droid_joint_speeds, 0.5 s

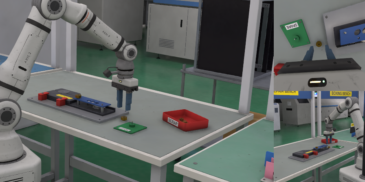R joints 1 21 104 0 55 -8, 561 -13 61, 0 0 -100, -12 99 0, 40. Torso joints 385. Camera -448 -1467 592, 57 78 -25, 81 -58 5

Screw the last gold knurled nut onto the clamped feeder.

[0.01, 0.03, 0.01, 0.00, -0.04, -0.03, 0.63, 0.000]
